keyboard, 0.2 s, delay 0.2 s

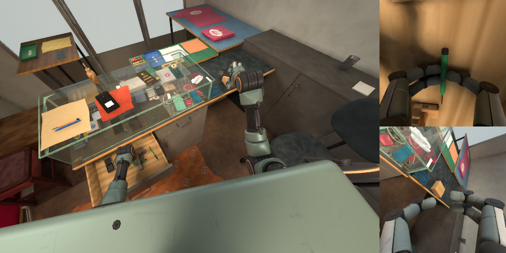R 205 412 558, 1 52 85, 19 -84 51, 22, tips 0 -20 130, 12 19 131, -12 19 131. L -342 879 242, -1 100 2, 56 3 -83, 8, tips 0 15 128, 12 -11 130, -12 -11 130. Base. Camera 877, 0 85 52, 100 0 0

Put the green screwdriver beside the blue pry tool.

R> x1 L> r3 x8
